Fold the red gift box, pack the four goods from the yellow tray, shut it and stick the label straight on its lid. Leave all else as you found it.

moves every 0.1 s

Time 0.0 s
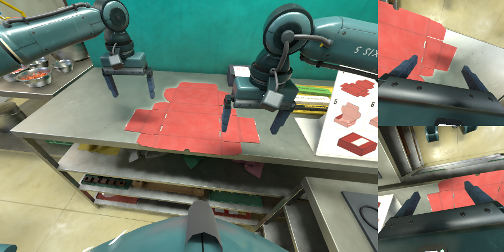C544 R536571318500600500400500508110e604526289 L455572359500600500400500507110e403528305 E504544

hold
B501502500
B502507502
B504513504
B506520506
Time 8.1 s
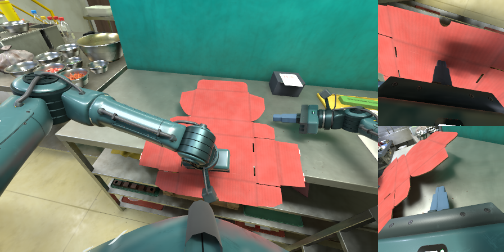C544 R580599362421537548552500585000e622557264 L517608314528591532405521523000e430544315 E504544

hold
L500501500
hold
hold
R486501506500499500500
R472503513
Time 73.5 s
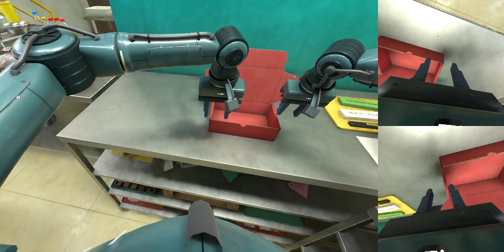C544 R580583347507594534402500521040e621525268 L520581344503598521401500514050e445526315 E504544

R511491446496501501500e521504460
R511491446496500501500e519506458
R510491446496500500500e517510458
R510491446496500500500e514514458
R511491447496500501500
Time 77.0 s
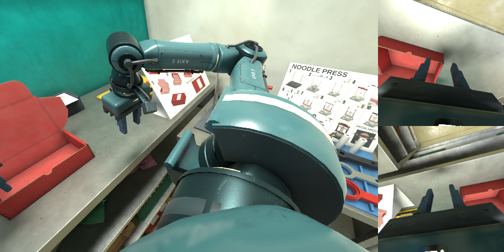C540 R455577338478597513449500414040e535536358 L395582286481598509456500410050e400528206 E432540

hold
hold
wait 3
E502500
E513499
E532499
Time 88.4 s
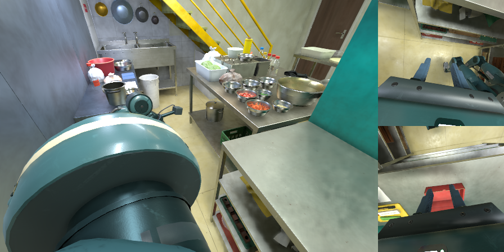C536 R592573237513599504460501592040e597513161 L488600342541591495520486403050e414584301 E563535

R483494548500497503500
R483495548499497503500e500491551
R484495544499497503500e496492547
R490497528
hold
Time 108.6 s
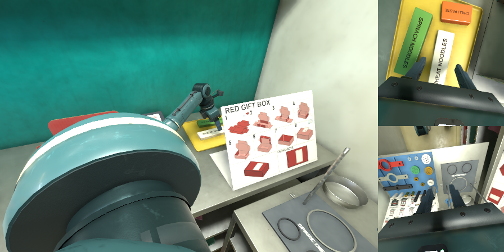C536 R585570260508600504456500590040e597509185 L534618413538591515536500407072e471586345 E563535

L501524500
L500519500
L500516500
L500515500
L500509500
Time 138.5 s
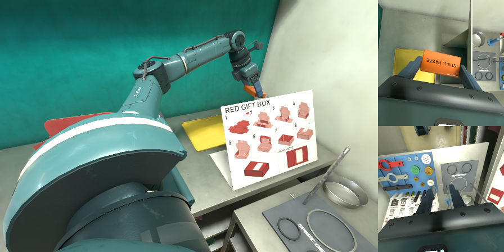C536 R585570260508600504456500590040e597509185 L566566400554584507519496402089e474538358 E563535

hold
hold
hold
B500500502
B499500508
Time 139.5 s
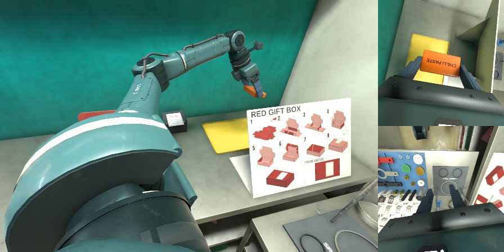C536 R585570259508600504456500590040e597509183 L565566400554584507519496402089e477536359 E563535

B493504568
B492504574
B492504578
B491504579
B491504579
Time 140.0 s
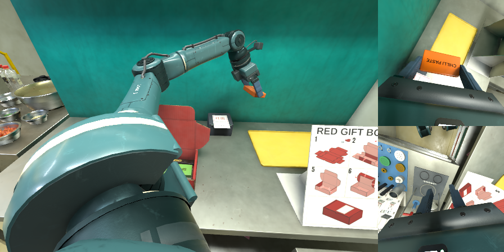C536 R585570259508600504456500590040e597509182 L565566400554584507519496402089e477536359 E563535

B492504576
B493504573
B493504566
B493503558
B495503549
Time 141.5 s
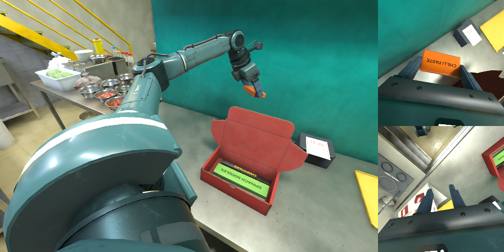C536 R585570260508600504456500590040e597509182 L565566400554584507519496402089e476536358 E563535

B497508570
B496508576
B496509578
B497509580
B497509578
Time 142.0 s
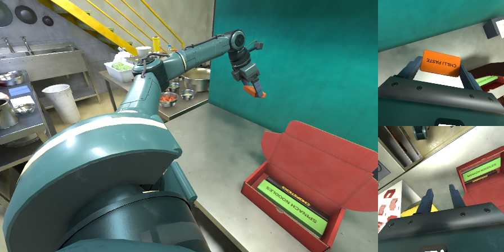C536 R585570259508600504456500590040e597509181 L565566400554584507519496402089e477536358 E563535

B497508575
B497508571
B497507565
B497507557
B498506548
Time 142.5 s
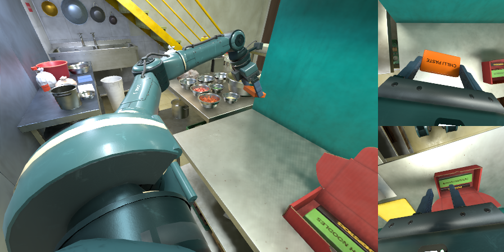C536 R585570259508600504456500590040e597509183 L566566400554584507519496402089e476536358 E563535

B499504537
B499502525
B499501513
hold
hold
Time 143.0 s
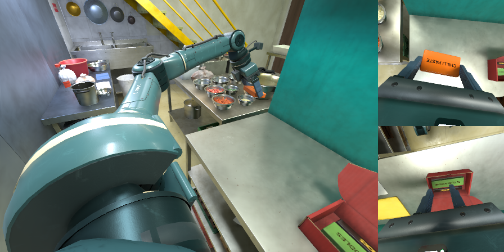C536 R585570259508600504456500590040e598509185 L566566400554584507519496402089e473536358 E563535

hold
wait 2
E497501
E481504
E453511
E419519
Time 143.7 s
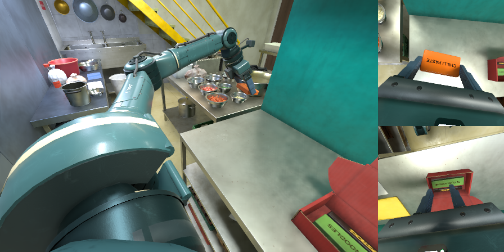C537 R583570265508600504450500587040e600509192 L554565404553584511525496403089e465536357 E559536

E387526
E365531
E356532
E361531
E381527
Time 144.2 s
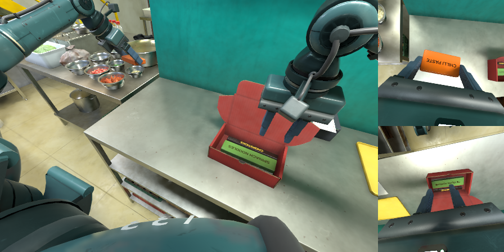C545 R541566312503600508407500537040e600506265 L432562403535584542580496440089e392532310 E521545

E411520
E447512
hold
hold
hold
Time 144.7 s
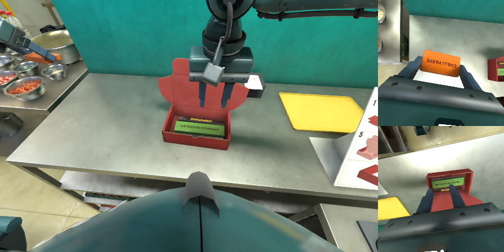C549 R513565322501600509400500506040e584504296 L382561375521584550595496468089e372531274 E503549

hold
hold
hold
R499498509497507501460 L521506494501508499500
R498497517494514503500 L542513487501516499500
R498497521493517504500 L552517484501519499500
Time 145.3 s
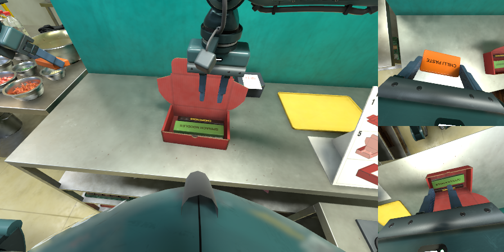C549 R513564326499600503402498519027e583505297 L392564371528583548589496455089e371532272 E503549

R499496521494517504500 L551515485502519498500
R498496521494518503500 L552516484502519498500
R498496521493518503500 L552516484501519498500
R498496521493517504500 L551516484501519498500e502501503
R498496521494517504500 L551515485502519498500
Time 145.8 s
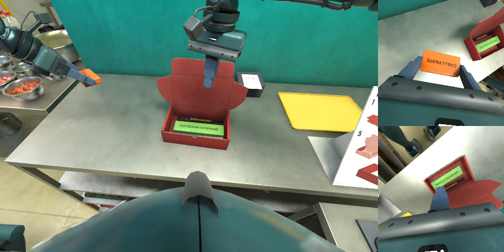C549 R512562338491599492413496550000e579508300 L419573362546581537568495427089e370535271 E503549

R498497520494517504500 L551515485502519498500
R498497520494517504500 L551515485501519498500
R498496521494517504500 L551516487501518498500
R498496521494517504500 L552516488502517498500
R498496522494517505500 L552516489502516498500
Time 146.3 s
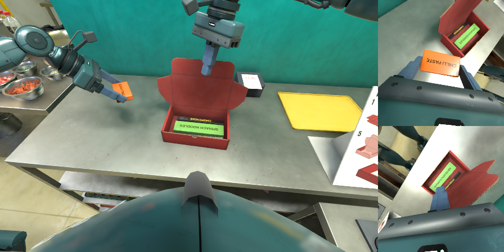C549 R511560349480597485434498575000e573512303 L447581355558578522540496409089e374538278 E503549

R498496521495517506500 L552515491501515498500e516504525
R498496521496517506500 L552515493501514499500
R498496521497517506500 L553515495501514499500
R498497521497517506500 L553516496501513499500
R498497521497517507500 L552516496501513498500
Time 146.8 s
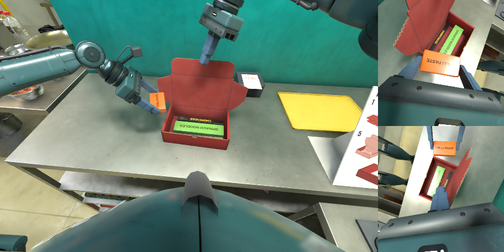C549 R510558360465593487460498592000e570515305 L475590351564576507515497401089e385542293 E503549

R498497521497518507500 L553516496502513498500e532510528
R498497520498518507500 L552515496502512499500e533508526
R498499520498517507500e499503501 L552515496501512499500e537509527
R498501519498517507500 L553516496501513499500
R498504518499517507500 L553516496501513499500
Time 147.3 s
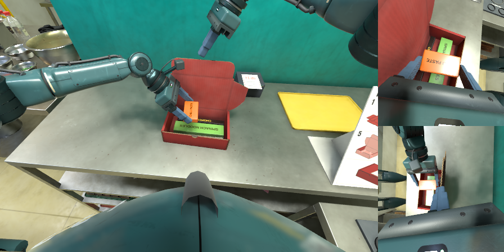C549 R509558371451587496492500600000e568518306 L503598349566575493491499400089e405547307 E503549

R499508517499517508500 L549515496501511499500
R499512516500518508500 L531509497501507499500
R499514513500517507500 L511503499
R499509507501510504500
hold
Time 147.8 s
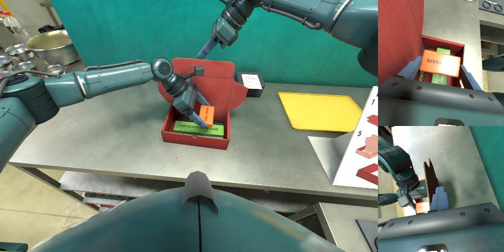C549 R509563377442581510517500599000e575522305 L514602348566574488483500402089e417551311 E503549

L499499500
R500500500500500500500
hold
hold
L500511500
L501522501
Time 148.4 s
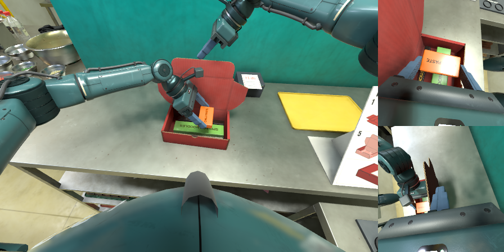C549 R509563377442581510517500599000e575522305 L514603348566574488483500402089e417552311 E503549

L501525500500501500500
L500521500e503507499
L500515500
L500510500
L500505500
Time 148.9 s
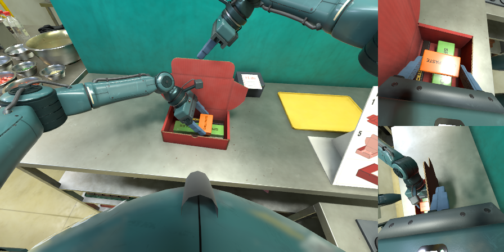C549 R509563377442581510517500599000e575522305 L514613348566574488482500402089e419557311 E503549

hold
hold
R502501503 L500499500500500500510
R503502505500501500500 L500498500500500500509
R502502504 L500498500
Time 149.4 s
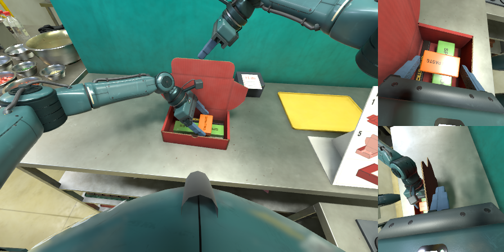C549 R509563378442581511518500598000e574522305 L514613348566575488482500402098e419557311 E503549

L500497500
L500495500
L500490500
L498478498501502501500
L495468495502505502460
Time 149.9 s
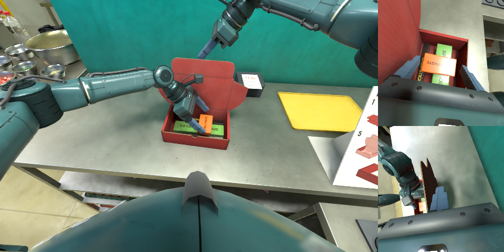C549 R509563378442581511518500598000e574522305 L514606347565575487480501402098e418554311 E503549

L491469493504510505460
L488476493506514507460
L487480494507517508460
L486481494507517509464
L487482494507517509500
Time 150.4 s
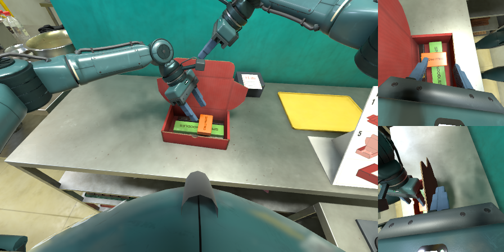C549 R509563378442581511518500598000e574522306 L507593344550585481454508412057e417544312 E503549

L487482494507517508500
L486482494506516508500e503480502
Re500500500 L486482494506516509500e503478501
L487482493507517509500
R500500500 L487483493507517508500
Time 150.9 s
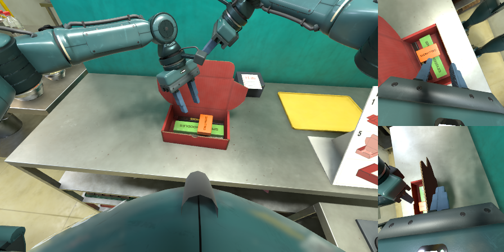C549 R509563378442581511518500598000e574523306 L500584341530593481428509431044e419534313 E503549

L487482494507517508500
L486482494507517509500
L486482494507517508500
L486482494507516507500
L486482494508516507500
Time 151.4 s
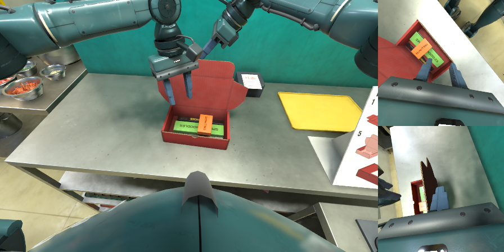C549 R509563378442581511518500598000e574522306 L492574338512599487410505457044e419525312 E503549

L486482494509517506500
L486482494509517504500
L486482494509517503500e488485492
L486482494510517502500
L486482494510517502500
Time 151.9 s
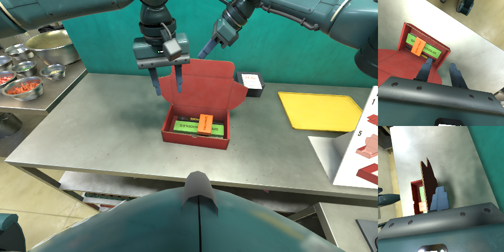C549 R509563378442581511518500598000e574522306 L485564335504600503401505488044e413518308 E503549

L486482494510517501500
L486482494510517500500
L487483495510516500500
L488485496510516500500
L489488499510517499500
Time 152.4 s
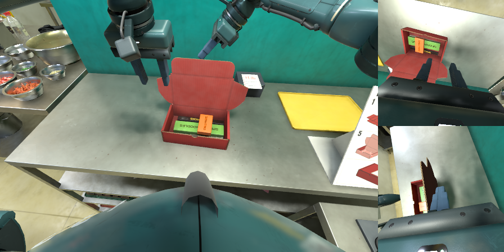C549 R509563378442581511518500598000e574522306 L478555332508598520402504520044e403515303 E503549

L489492502510517499500
L491498506510517498500
L492502510510517497500e481510489
L494506515509517496500e481512489
L495510517509517495500e482515489
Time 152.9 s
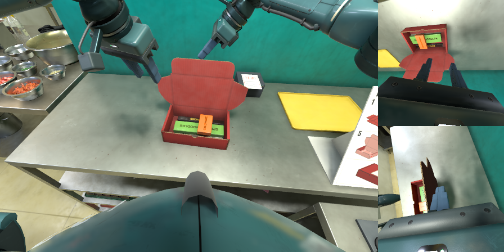C549 R509563378442581511518500598000e574522306 L474556337522592533414503550044e393519297 E503549

L496513518508516494500
L496513519507517493500
L496513520507517492500
L496513520506517491500
L495513520505516491500
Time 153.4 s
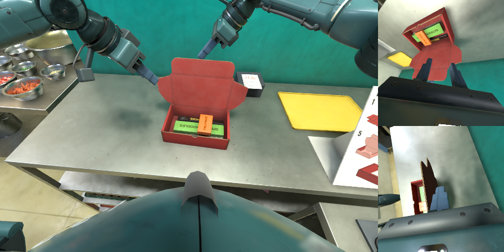C549 R509563378442581511518500598000e574522306 L472563347545583533434506575044e385530291 E503549

L496513519505516490500
L496513519505517490500
L496513519504517490500
L496512519504517490500
L497513519504517490500
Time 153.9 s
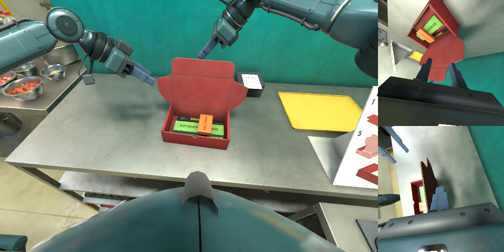C549 R509563378442581511518500598000e574522306 L470570358568570521461510592044e383540290 E503549

L497513519504517490500
L497513519504517489500
L496512519504516489500
L496513519505516490500
L496513519505517491500e528512520
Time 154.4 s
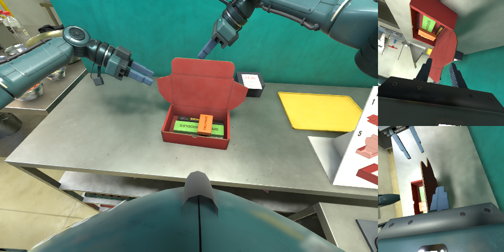C549 R509563378442581511518500598000e574522306 L468577368584554502493508599044e391551297 E503549

L497513519504517491500e536509524
L497511517504514492500e536505522
L498510514503511493500
L497507512503510494500
L498505508502507496500
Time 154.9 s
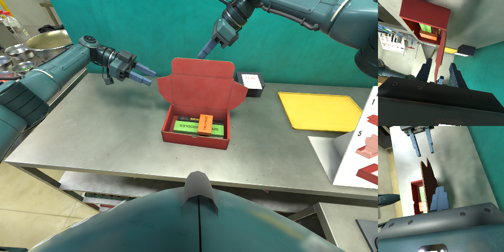C549 R509563378442581511518500598000e574522306 L466582375589542484517502598044e411553309 E503549

hold
hold
hold
L500501500
hold
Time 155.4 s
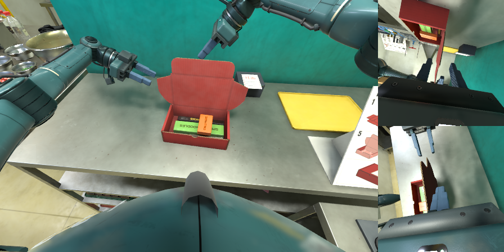C549 R509563378442581511518500598000e574522305 L466582376589542483518501598044e415553310 E503549

hold
hold
R499500496 L511506498
R498499492 L523512496499500500492
R499498490 L529514494
R499499490 L528513495500500500474
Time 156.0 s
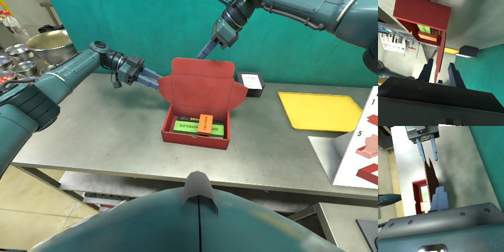C549 R509563376442581511518500598000e577521305 L474586374589542483518502598035e416556310 E503549

R499500493 L526513495
L525512496
L522510497
L519509497
L512505498
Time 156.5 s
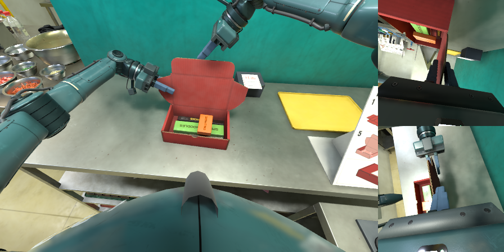C549 R508563374442581511518500598000e579521304 L486592372589542483518502598016e419561309 E503549

hold
hold
L499500500500500500484
hold
hold
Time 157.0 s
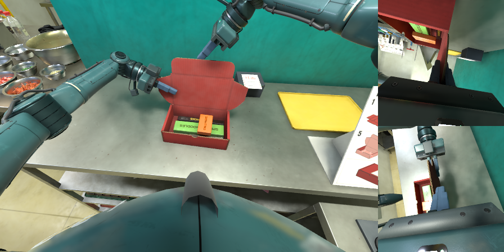C549 R508563374442581511518500598000e579521304 L488592372589542483518502598003e419561309 E503549

hold
R500500499
R499501493
R498501486
R497504482
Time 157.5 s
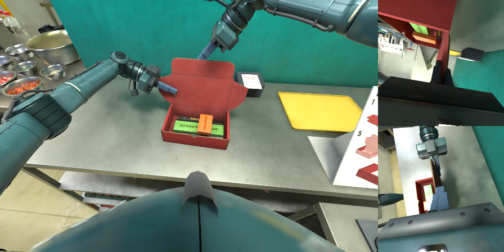C549 R508563371442581511518500598000e581520303 L488592372589542483518502598002e419561309 E503549

R497508480
R496517480 L500500501499499500500
R497525481e511503496 Le499496501
R497532481e509505497
R498533483
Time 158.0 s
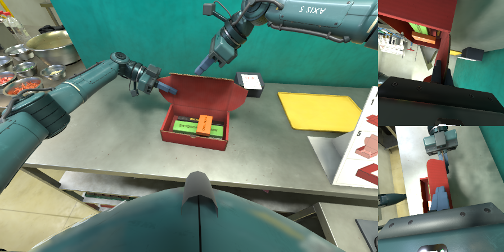C549 R506570362441580512518499598000e588520300 L488593372589542483518501598002e419561310 E503549

R500530493
R501525502
R502522508
R502518510
R502514507
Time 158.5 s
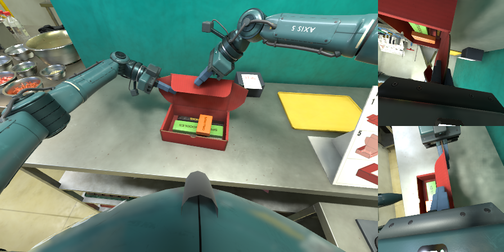C549 R506578362441580512518499598000e588525301 L488592372589542483518501598002e419560310 E503549

R501509502
R500497493
R501483487
R514473494
R529471504499501499540 L499500500500500500521
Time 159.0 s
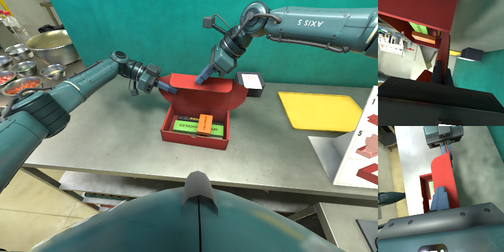C549 R508573360442581511518500598000e590522299 L488592372589542483518502598002e419560309 E503549

R543480505499502498500
R550492501498504496500e524492483 L498499501500500500523
R555499499498506495500 L491496501
R554502497498506494500 L484493502
R553508496498505494500 L479491503501499503500
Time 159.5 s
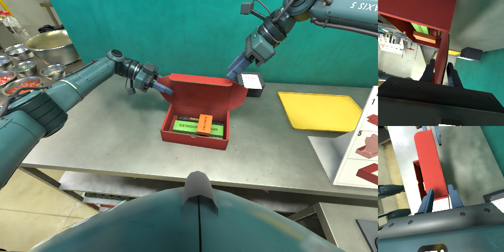C549 R534568360449585513526501597040e603519290 L484591372589542483518502598030e417559309 E503549

R551514496498505494500 L478491504501499507500
R543522496497505495500 L482494503502499513500
R532525497498504496500 L488498501502499517500
R518518499499503497500 L491500501503499519500
L491501501503499519500e495479503
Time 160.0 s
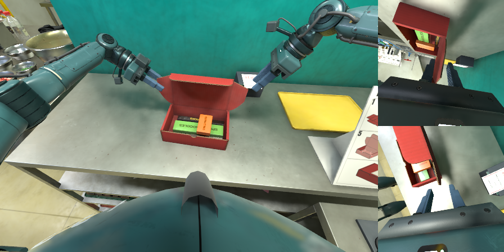C549 R553578358457589513533502594040e610522284 L475588374577563487515502599030e412552309 E503549

R500500500 L491501501503499519500
L492501501503498518500
L495500501502499512500
hold
L500500500
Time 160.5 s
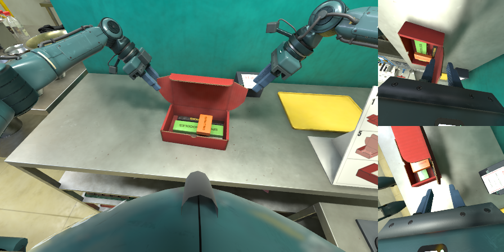C549 R554578358457589513533502594040e611522284 L472588374559580491513501599030e411545310 E503549

hold
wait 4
L501500500
hold
hold
hold
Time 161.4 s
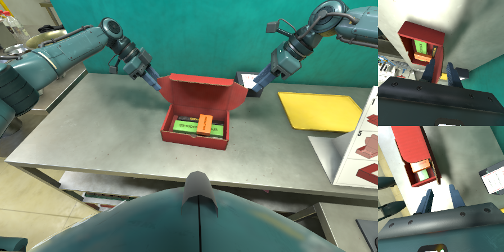C549 R554578358457589514533502594040e611522284 L473588374559580491513501599030e411545310 E503549

R494510498501501500488e500499500 L500501500500501500486
R489520497503501500472 L499501500501503500500
R487524499 L499502501501504500500
R489522502501501500500 L499502501501503500500
R490521503 L499501500501503499500
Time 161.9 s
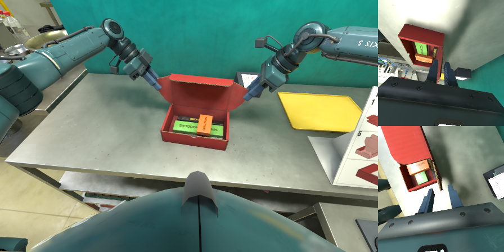C549 R548588358457589517535499594029e610524285 L472589374559580489518500598016e413545310 E503549

R491518503 L499501500501503499500
R495511502 L499501501501502500500
hold
hold
R500499500500500500488 L500499499500500500484
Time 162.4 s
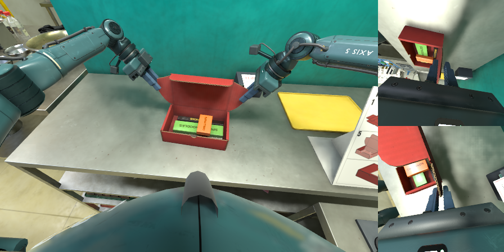C549 R546592358457589517535499594012e608526287 L472590374559580488521499598014e413546311 E503549

hold
L500500500
hold
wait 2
R500500500500501500500 L500500500500499500500
R499500497500507500500 L500500497501492500500
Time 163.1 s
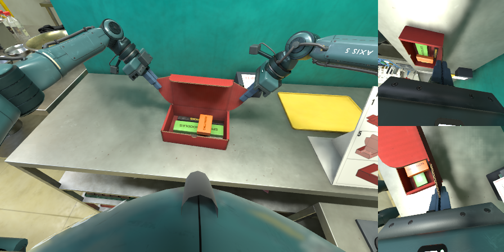C549 R546592358457589517535499594002e608526287 L472590374559580488520499598002e413546310 E503549

R498500495501514500500 L500501494501484500500
R497500494501518500500 L499501492501481499500
R496500494500518500500 L500501492500481499500
R496500494500518500500e499484496 L501501492500480499500
R496500494500518500500 L501501492500480499500e478493486
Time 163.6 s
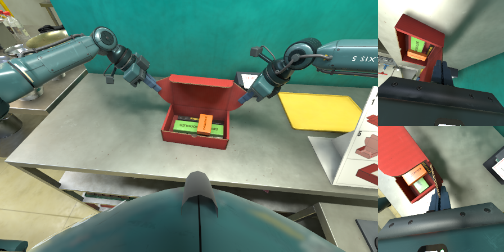C549 R545592355464588530561498579002e610521284 L472590371560579510487497599002e398546302 E503549

R495500495500518500500 L502501492500481499500e483492489
R495500495500518500500e496491501 L502501493500480500500
R495500495500518500500e497497502 L502501493500480500500
R495500496500517500500e495497504 L503501493500480500500
R494501497500517500500 L503501493500481500500
